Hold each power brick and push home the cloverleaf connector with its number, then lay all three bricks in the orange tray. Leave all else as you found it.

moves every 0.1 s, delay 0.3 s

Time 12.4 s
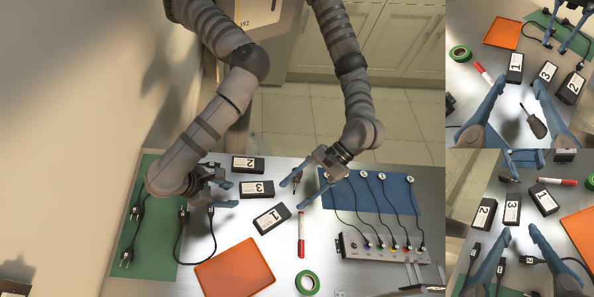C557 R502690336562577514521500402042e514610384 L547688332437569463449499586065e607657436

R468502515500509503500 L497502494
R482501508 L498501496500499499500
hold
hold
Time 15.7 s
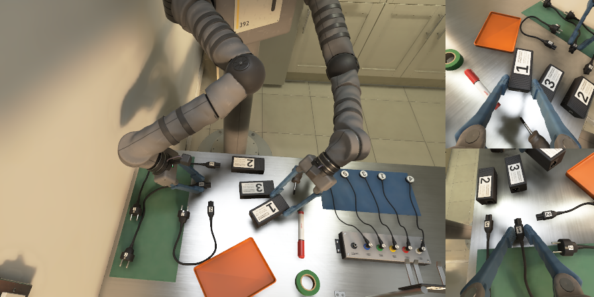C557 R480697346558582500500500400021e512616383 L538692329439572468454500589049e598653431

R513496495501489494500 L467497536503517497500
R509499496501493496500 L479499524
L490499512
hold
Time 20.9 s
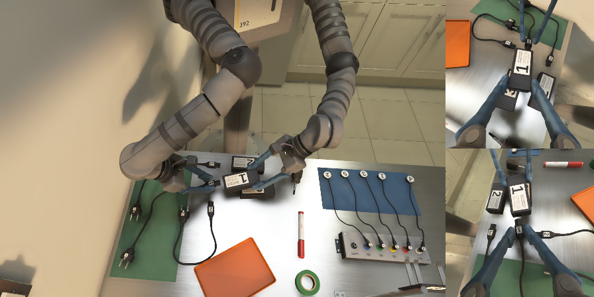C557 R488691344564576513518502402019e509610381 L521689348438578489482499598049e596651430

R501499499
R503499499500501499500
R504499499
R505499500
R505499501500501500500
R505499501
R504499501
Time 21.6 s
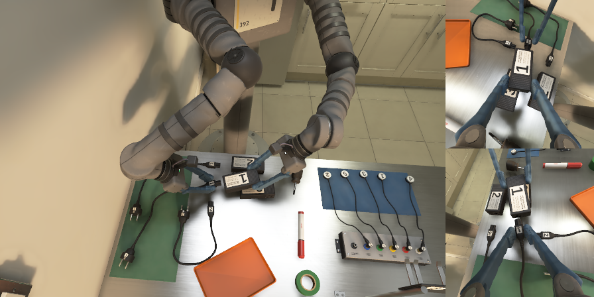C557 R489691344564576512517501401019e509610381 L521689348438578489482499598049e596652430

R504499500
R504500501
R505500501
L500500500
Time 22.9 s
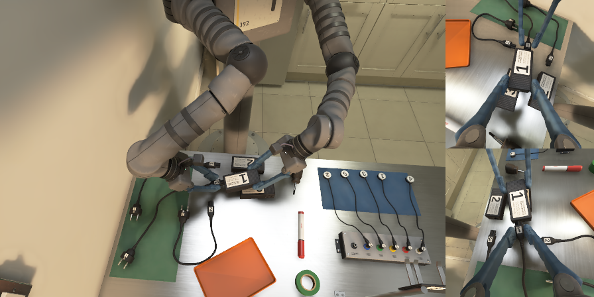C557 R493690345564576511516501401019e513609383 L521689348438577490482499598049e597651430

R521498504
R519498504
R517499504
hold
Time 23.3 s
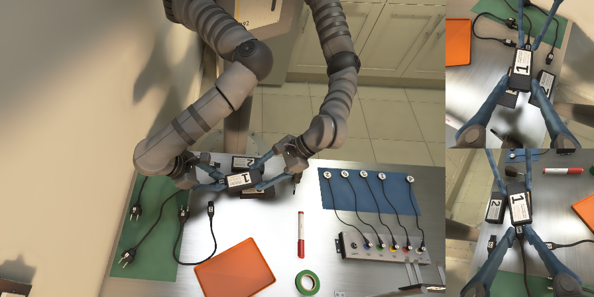C557 R497690345563577511515501401019e516608385 L523688348438578490482498598049e597651430

hold
hold
R504502501
R496503500
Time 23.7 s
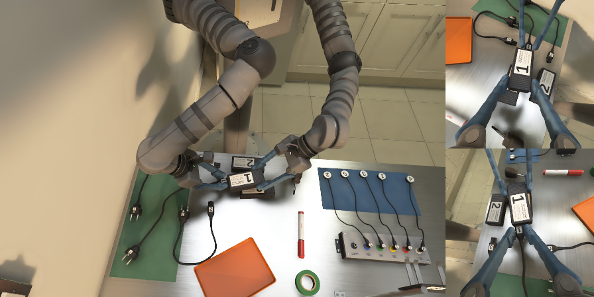C557 R498689346563577510515501401019e518608386 L524688348438578490482498598049e598651430

R488503498
R485504498
R487503498
hold
hold
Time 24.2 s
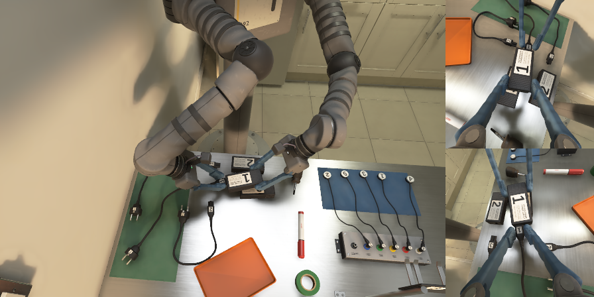C557 R496690345564576512516502401019e515608385 L522689348438578489481499598049e597651430

hold
hold
R500499499500501501514
R503499500500501501522
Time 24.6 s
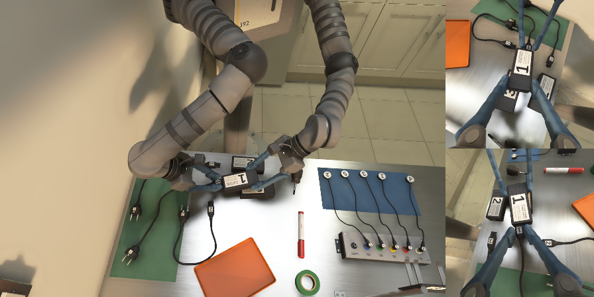C557 R494690345565575512517502401019e513608383 L520689348438578489481499598049e596652430

R504499500
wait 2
R499499500
R496495499
R491490498500499500500 L500499500500500501500
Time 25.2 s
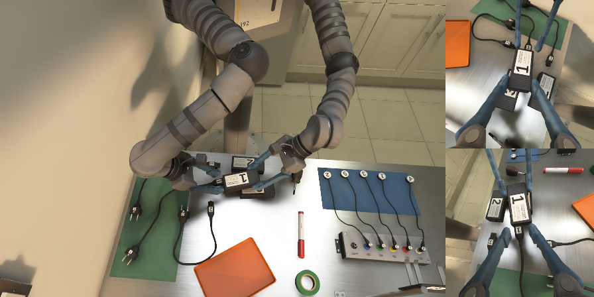C557 R495690345564576512516502401041e514608384 L521689348438578489482499598049e596652430

R484484496499497500500
R479480495499494501500
R480483495498489501500e485496492
R483488495497483502500
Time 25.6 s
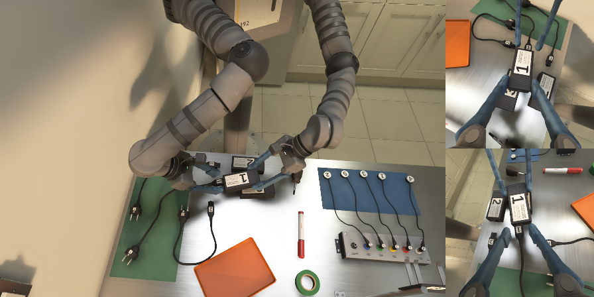C557 R494689345564576512516502401041e513607383 L521689348438578489482499598049e596651430

R487496495496479503500
R489500494496476503500
R490502494496475503500
R491502495496474503500
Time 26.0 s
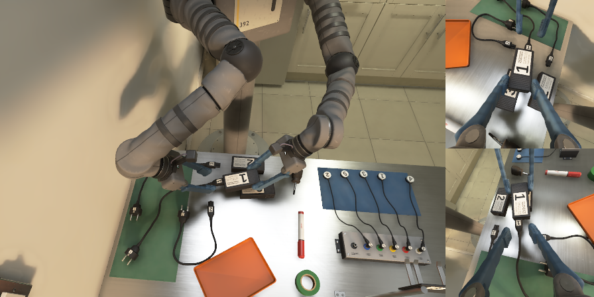C557 R488684343562577517526500403041e509605381 L521689348438577490482498598049e596652430

R491502494495474503500
R491502495495474503500 L499499500
R490503494496475503500 L492497500500502501500
R491502495496476503500 L482496500499504503500
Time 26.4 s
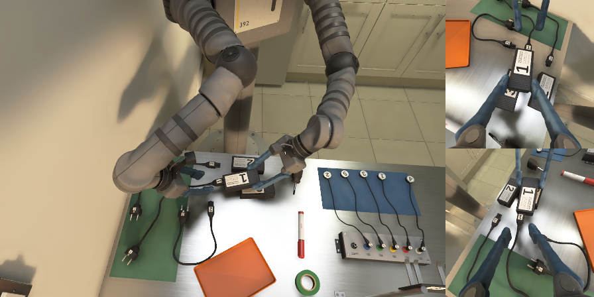C557 R484684341553580529551497414041e506609379 L521689348438577490482498598049e596652430

R493502495497481503500 L465497501499509504500
R495502497497486502500 L452501502498512506500
R497501498498492501500 L448510502498513506500
L453521502498511505500
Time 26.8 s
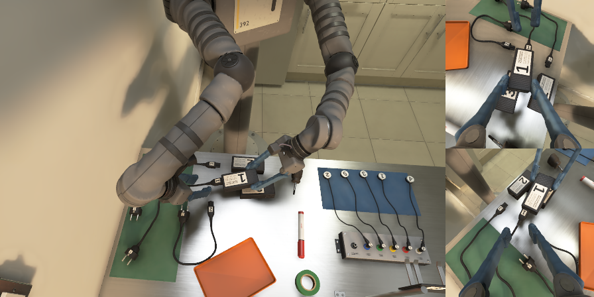C557 R481684340541583538573496432041e505613379 L519688348437577491483498599049e595651429

L467529501498508504500
L481531501
L492525501
L497519500500500500515
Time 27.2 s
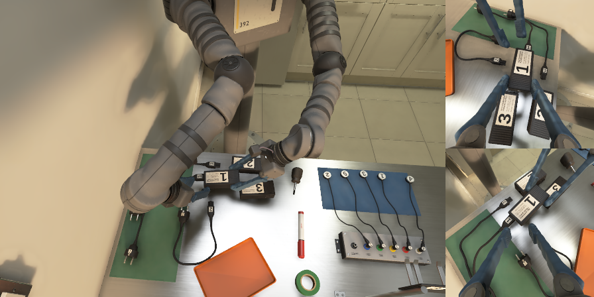C557 R480685339535584541581495441041e505615379 L504691348432573498497499600049e582648426

hold
L499506500
hold
hold
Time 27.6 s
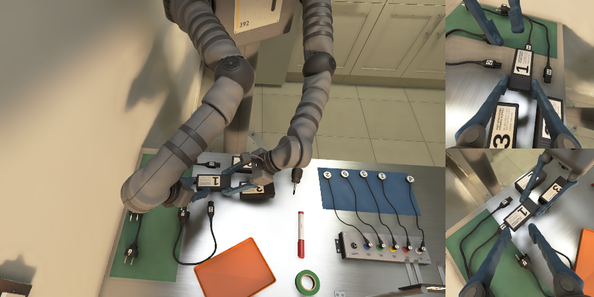C557 R480685339534584541581495441041e505615379 L499699349430572500501500600049e576649426

hold
hold
hold
hold
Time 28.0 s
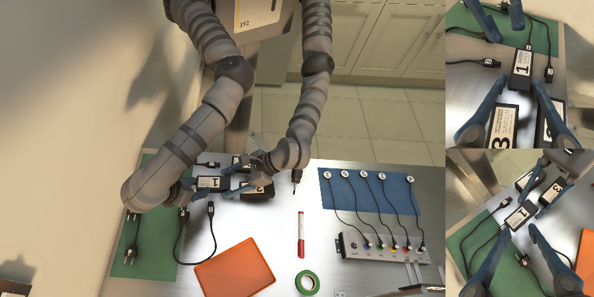C557 R480685339535584541581495441041e505615379 L499701349431572500500500600065e575649426

hold
R502501497499495501500 L501496500
R505503493498490501500 L501490500
R508505489498484502500 L502480501
R510507485497480503500 L505472503500501501500e513499500
R511508483496477503500 L514470509500502502500
R511508482495475503500 L526473516500503503500
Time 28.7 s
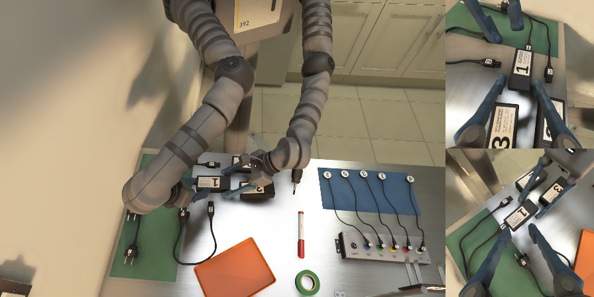C557 R480685338532585542583495445041e505615379 L499700349431572500500500600065e575649426

R512509481495474503500 L541483526501504505500
R512508481495474503500 L551491533501505506500
R511508482496476503500 L554498536501505507500
R510507484496479503500 L551501534501505506500e550523526
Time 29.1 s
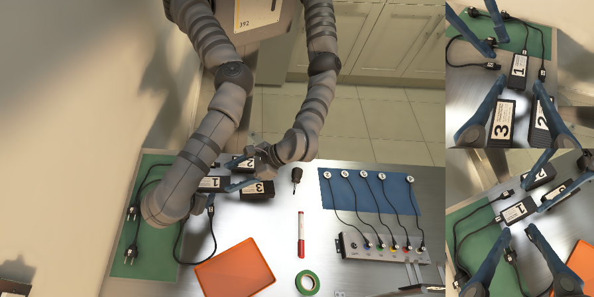C557 R483687333520587545594497466041e505619379 L502691351430571501501500600065e582650427

R508506488497484502500 L540502528501505505500
R506504491497489501500 L528501520501504504500
R503502495498493500500 L516501512
hold
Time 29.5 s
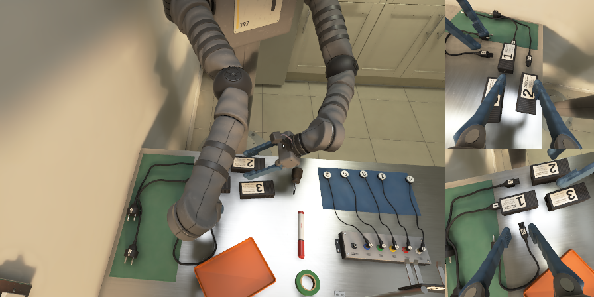C557 R487690327504590544600499492041e504623379 L518689361426567504506501600065e601658434

hold
R500501500500500500500
hold
hold
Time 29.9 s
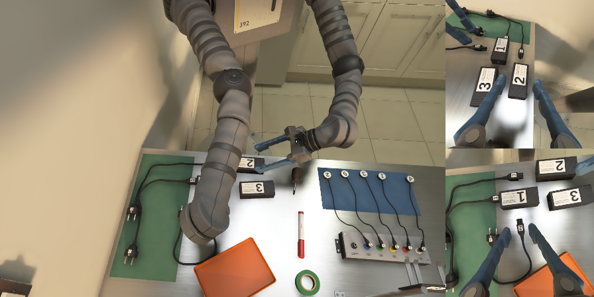C557 R488691325499591542600500503041e504624379 L526689366424564506509500600065e607661438

hold
R500506501 L499506500
R500513502 L497514500
R500523503 L495524501
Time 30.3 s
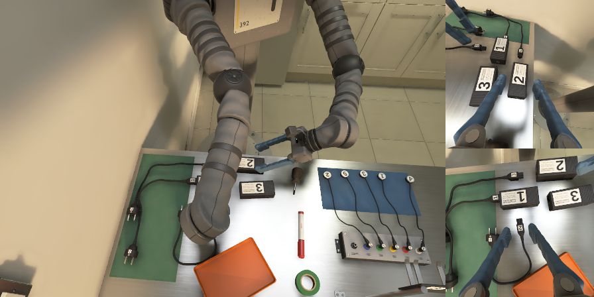C557 R488691325499591542600500503041e504625379 L526689366423564507509500600065e607660438

R499529503 L493529501
R499527504 L494526501
R499520503500500500460 L495520500500500500460
R500512502500500500460 L497512500500500500460
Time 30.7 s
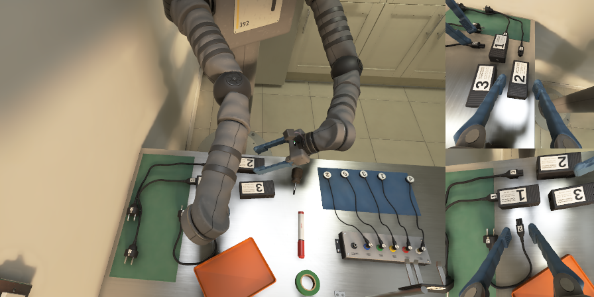C557 R489695326499591542600500503041e504627380 L525694366423564507509500600065e606662438

R501507500500500500460 L498506500500500500460
L499503500
R500501500500500500470
L501501500500500500460
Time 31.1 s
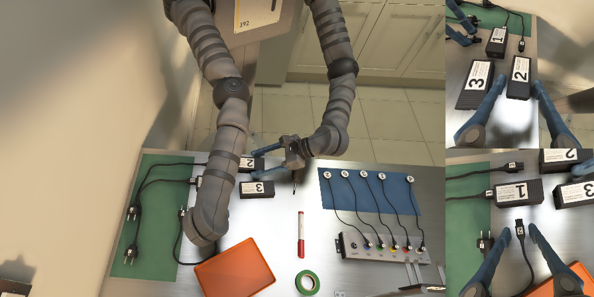C557 R488701327499590543600500503039e504631380 L523700366423564507509500600065e604664439

L501501500500500500490
L501501500500500500490
L501501500500500500490
hold
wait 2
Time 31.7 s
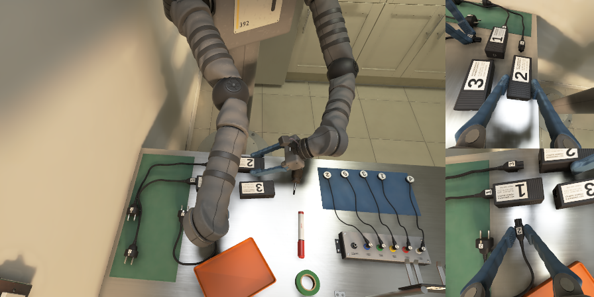C557 R488702327499590543600500503019e503632380 L523701366423564507509500600049e604664439

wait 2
R500489500500501500500 L500497500
R500478499500502500500 L500492499
R501470498500505500500 L500484498500499499500
R502470496500509499500 L499475497500498499500e502494497
R503478494501514499500 L498473492500494499500
R504485492501519498500 L497474486500491500500
R505493491501523498500 L495480479499486499500
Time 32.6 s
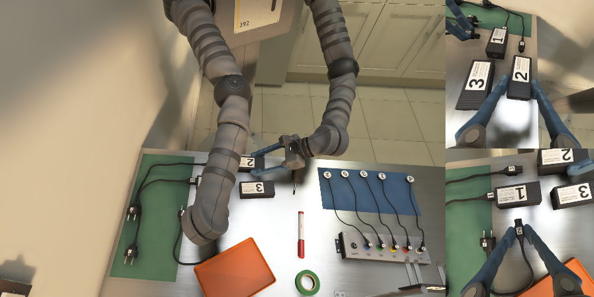C557 R489697326500591542600500501019e504629380 L523699366424564507509500600049e604663439

R504497490501525497500 L493487472499482498500
R505498489501526497500 L492493468498478498500
R505499488501527497500 L492496466498476498500
R506499488501527497500 L492497465498475498500
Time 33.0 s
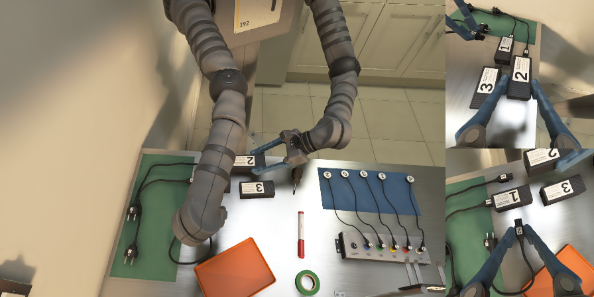C557 R489691324508590543598499483019e501623378 L523691362424565501501500600049e604662438

R505499488501527497500 L492497465498475497500
R505499488501526497500 L493498464498476497500
R504500488501526497500 L493498465498476497500
R505500489501524498500 L494498468498478498500e486497494
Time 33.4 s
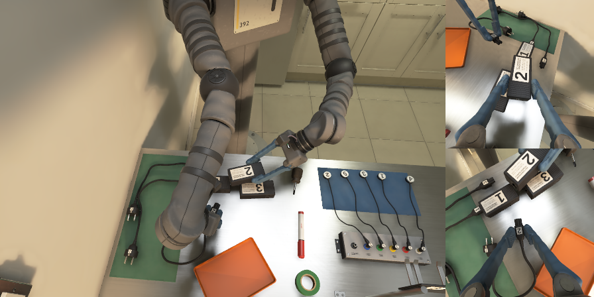C557 R491691321523589539589496455019e496621376 L520689352428567481476501597049e601664438

R504500490501522498500 L494498473499480498500e491494493
R503499492501517499500 L496498479499485499500e496491493
R503499494500512499500 L497499485499490499500e499492494
R503499498 L499499492
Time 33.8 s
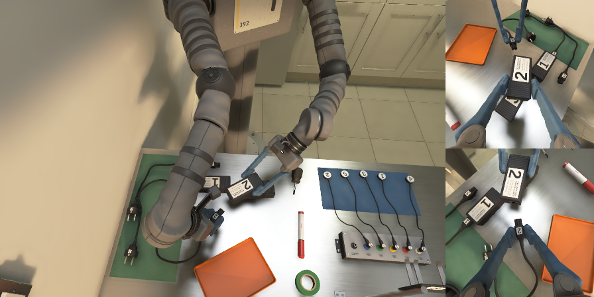C557 R493691317536588532573495432019e494619375 L518689341438569463452504588049e596664437

R505500501500503500500 L500499496499497500500
R504500503 L500499499
R504500503
hold
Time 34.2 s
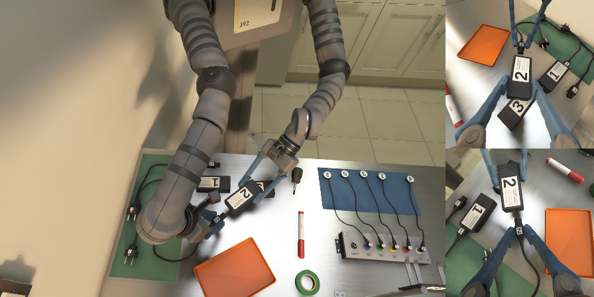C557 R494691315542587526561494421019e495618375 L516689335445570455441505580049e595662435

R502499502
hold
hold
hold
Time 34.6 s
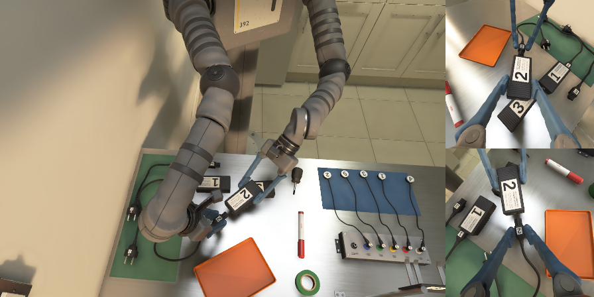C557 R495691316542587526561494421019e496618376 L516689335445570454440506579049e595662435

hold
R503500500500500501500
R507501500499500502500
R508500501
R506500503
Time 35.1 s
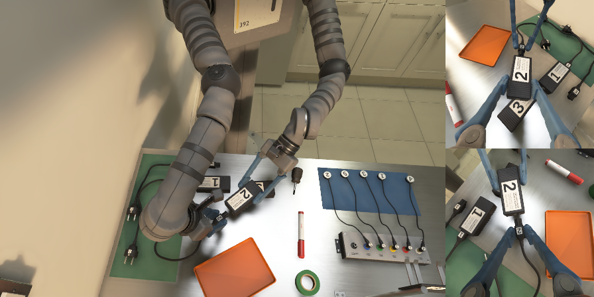C557 R495690316542587526561494421019e497618376 L516689335445570454440506580049e595662435

R504500503
R504500503
R503499503
R503499503
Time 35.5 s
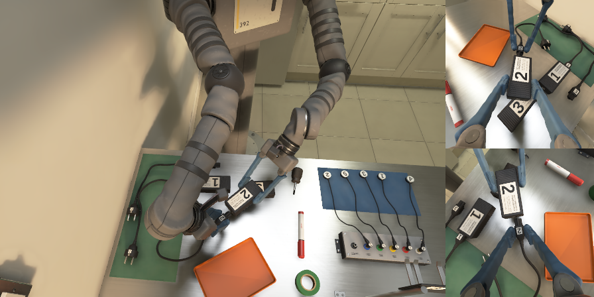C557 R497691316540588525561495421019e500618377 L516689335445570454440506579049e595662435

R503499503
R504500503
hold
hold
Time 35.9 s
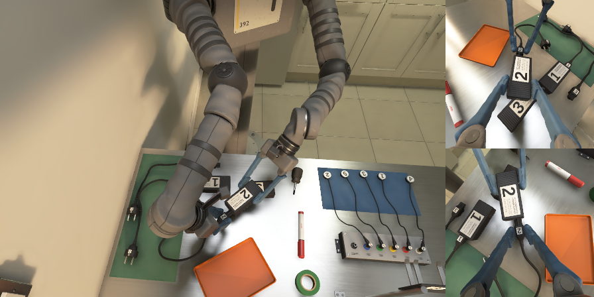C557 R498690317540588525561495421019e501618377 L516689335445570454440506580049e595662435

hold
hold
R504499503
R508499506e511502505
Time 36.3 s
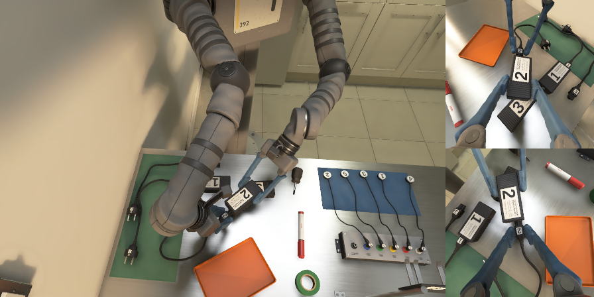C557 R499690318540588525561495421019e503618378 L516689335445570454440506580049e595662435

R512499509
R514499512
R516499513
R517499514
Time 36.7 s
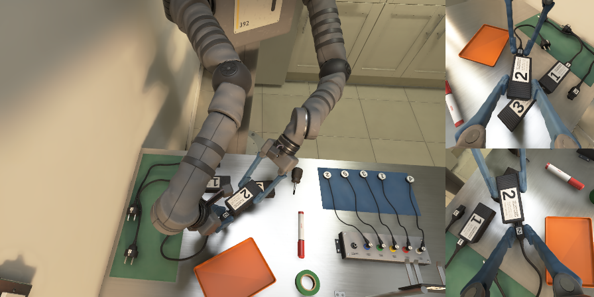C557 R500690319540588525561495421019e504618378 L517689335445570454440505580049e595662435

R518499513
R517500512
hold
hold
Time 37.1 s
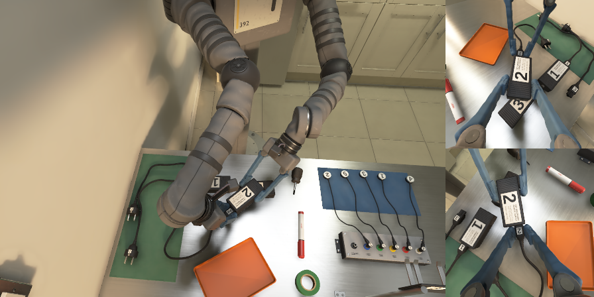C557 R503690321540589523560494420019e509618381 L518689336445570454440505580049e596662435

hold
R512502508
hold
hold
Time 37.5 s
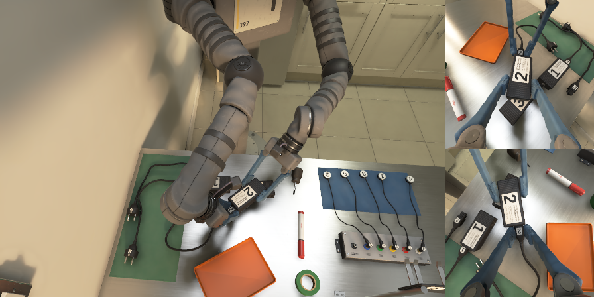C557 R504689322539589523560494420019e511617382 L519689337445570455440505580049e597662436

R505503503
R498504497
R492504493
R488504490
R490503492
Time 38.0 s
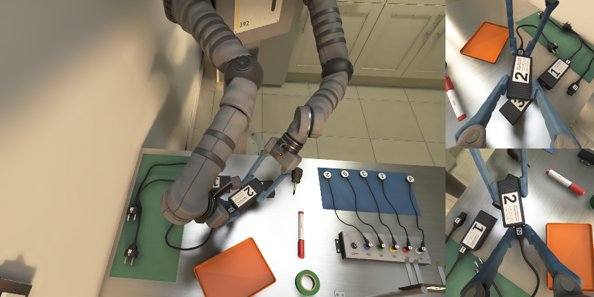C557 R504689322539589523560495420019e511617382 L519689337446571455440505580049e597662436

hold
hold
hold
hold
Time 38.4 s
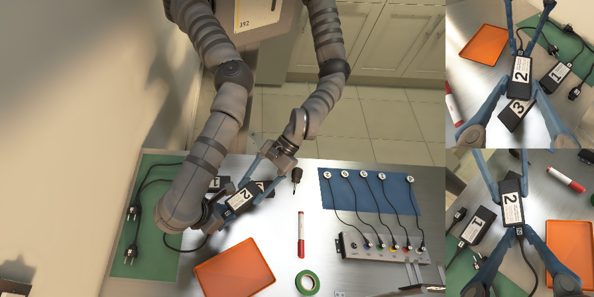C557 R501690320541588526561495421019e505618379 L516689335446570454439506579049e595661435

R500500500499501501514
R502500501499501501522
R503500502
hold
hold
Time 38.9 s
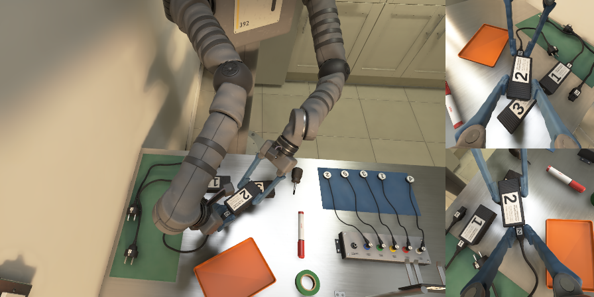C557 R501690319541588526561495421019e504618379 L516689335446570454439506579049e594661435

R499499500 L502499497500500500500
R496494498 L509499486501505501500
R491487496 L516499473502509503500
R484481498501504499500 L521507466502512505500
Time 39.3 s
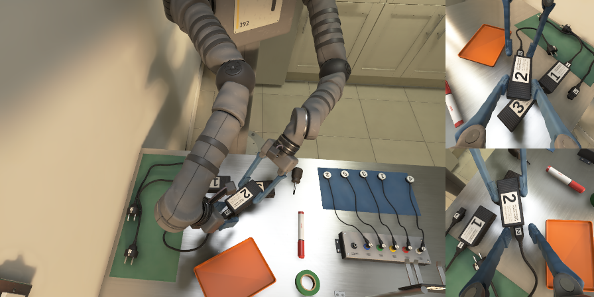C557 R501690320540588525561495421041e506618380 L516689335445570454440505580049e595662435

R479479504502507498500 L520517467501511506500
R473484517503513497500 L518527474500505504500
R474491528503518495500 L509530486500503503500
R474498536503522495500 L504526494
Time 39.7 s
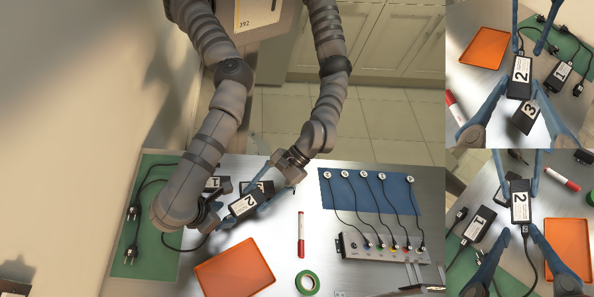C557 R499686319541588525559495420042e504616379 L521690328438569462449502586049e592656431

R476501539504522495500 L501519498500500500515
R480502533503519496500 L500511500
R485502525503514497500 L500506500
R491501515502508498500
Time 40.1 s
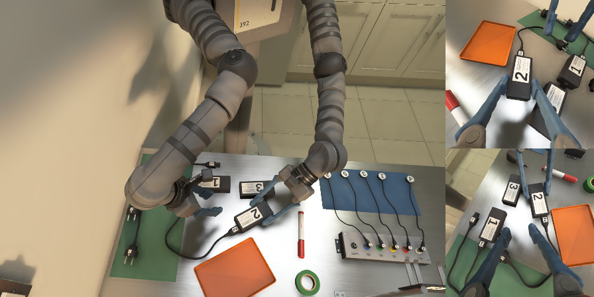C557 R490683327550585518542494410042e507611380 L524698323435567465452500588049e586650427

hold
hold
hold
hold
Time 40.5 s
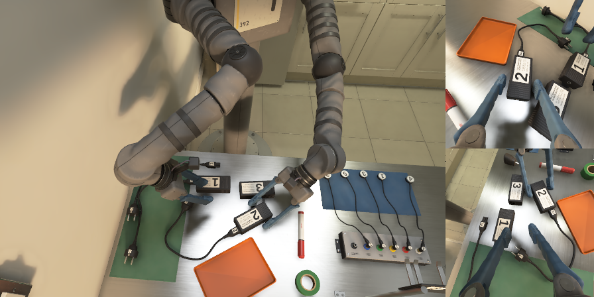C557 R486684335555583511528495404042e509609381 L524700323435567465452500588064e584651427

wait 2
R500501503500501500500 L500490500
R500502508501503499500 L500479501500501500500
R500503518501506498500 L501470505499504500500
R501505527501509498500 L501469511500507501500
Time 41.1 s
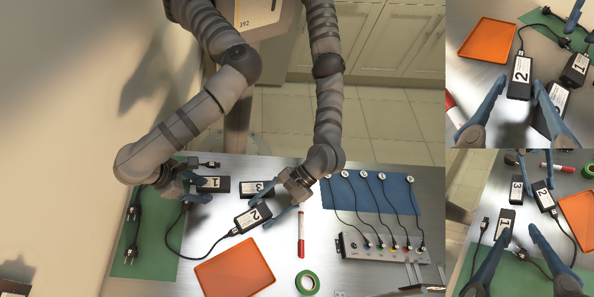C557 R485684335555583512527495404042e509609381 L524700323435567464452500588064e584651427

R501507539502512497500e519501511 L502474519500512501500
R501508548502515496500 L503483527500517502500
R501509554503517496500 L504492534500522502500
R501510555503517496500 L505498538500524502500
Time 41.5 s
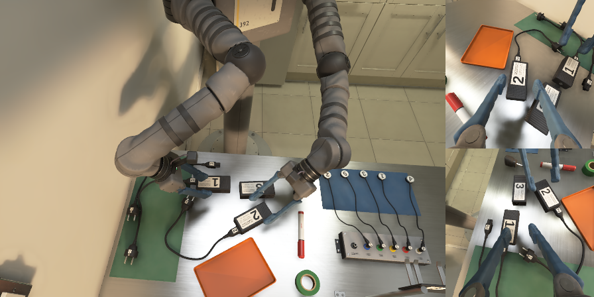C557 R485685341557581508521496402042e511608382 L524692325433567467456500590064e588649427

R501509550503516496500 L505500538500524502500
R501508543503513496500 L505501535500522502500
R500505532503510497500 L504501527500518502500
R500504522502506498500 L502500519500513501500
